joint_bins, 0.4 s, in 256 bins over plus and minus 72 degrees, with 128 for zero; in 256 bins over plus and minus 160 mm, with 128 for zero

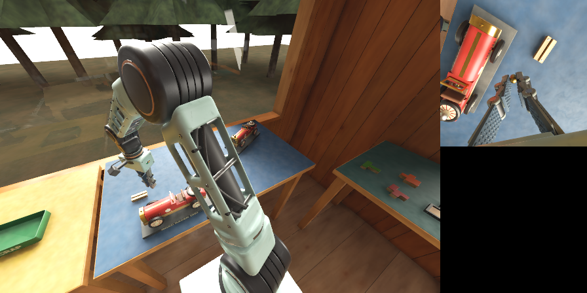R joints -19 27 7 103 -5 50 73, 475 196 137, 2 -1 -100, 70 71 1, 13. Torso joints 331. Base. Camera -5 97 677, 68 -34 -65, -45 -89 0

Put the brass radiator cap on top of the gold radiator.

115 115 131 143 128 126 144 0 128 128 128 128
